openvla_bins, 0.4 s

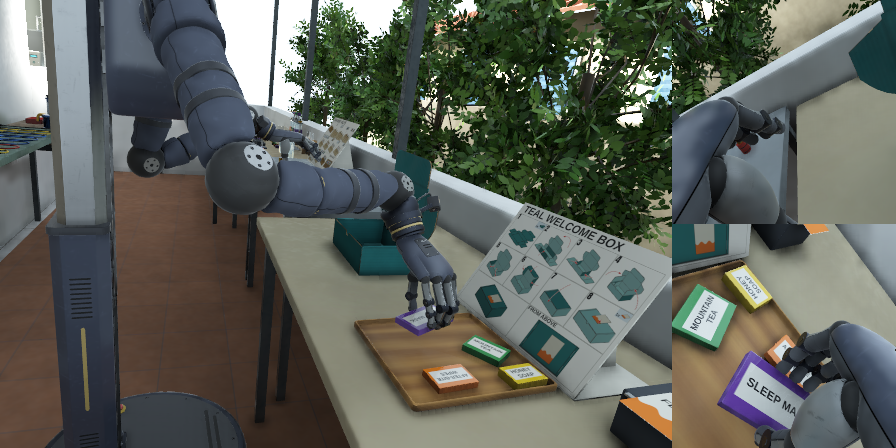R 160 155 791, -11 95 28, 64 28 -71, 49, tips 16 15 124, 21 80 126, 4 80 125, -12 78 122, -28 90 109. L -104 -186 1407, 35 89 29, -86 43 -29, 96, tips 15 12 123, 21 -101 126, 4 -106 125, -13 -107 121, -28 -104 102. Base. Camera 1234, 11 -95 -28

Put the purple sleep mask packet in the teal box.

123 82 185 135 75 112 93 128 128 128 128 128 128 128 128 128 128 128 128 128 128 128 128 128 128 128 128 128 255 128 128 128 128 128 128 128 128 128 128 128 128 128 128 128 128 128 128
